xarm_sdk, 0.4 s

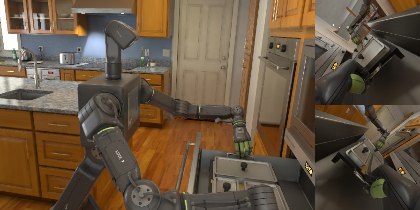R 550 -241 919, 18 19 -96, 1 98 19, 0, tips 16 44 123, 22 53 125, 5 54 124, -13 59 121, -27 52 109. L 573 216 922, 17 -22 -96, 8 98 -21, 0, tips 16 -43 123, 22 -52 125, 4 -53 124, -12 -58 121, -28 -49 108. Base. Camera 355 -984 1487, -15 95 -27, 99 16 2
right.set_servo_cartesian([550.4, -240.6, 918.8, 168.7, 10.2, 177.4])
right.set_gripper_position(0)
right.move_thumb(15.5, 43.7, 123.0)
right.move_index(21.7, 52.7, 125.0)
right.move_middle(4.6, 54.0, 124.2)
right.move_ring(-12.8, 58.6, 120.6)
right.move_little(-26.8, 51.5, 109.1)
left.set_servo_cartesian([573.0, 216.4, 922.1, -167.9, 10.5, 177.7])
left.set_gripper_position(0)
left.move_thumb(15.6, -42.8, 123.0)
left.move_index(21.7, -51.8, 125.1)
left.move_middle(4.3, -52.7, 123.8)
left.move_ring(-12.4, -58.1, 120.9)
left.move_little(-27.5, -49.1, 108.2)
base.move(0.0, 0.0, 0.0)

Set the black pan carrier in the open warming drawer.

right.set_servo_cartesian([548.6, -241.2, 861.8, 168.7, 10.3, 177.2])
right.set_gripper_position(3)
right.move_thumb(19.5, 74.0, 105.9)
right.move_index(19.0, 31.5, 113.8)
right.move_middle(4.8, 47.8, 121.0)
right.move_ring(-11.6, 49.2, 116.1)
right.move_little(-26.2, 51.3, 109.0)
left.set_servo_cartesian([574.0, 217.5, 865.3, -167.9, 10.7, 178.0])
left.set_gripper_position(3)
left.move_thumb(20.5, -74.2, 105.9)
left.move_index(19.3, -31.5, 114.1)
left.move_middle(4.9, -42.9, 117.4)
left.move_ring(-11.3, -51.9, 118.5)
left.move_little(-27.0, -49.1, 108.8)
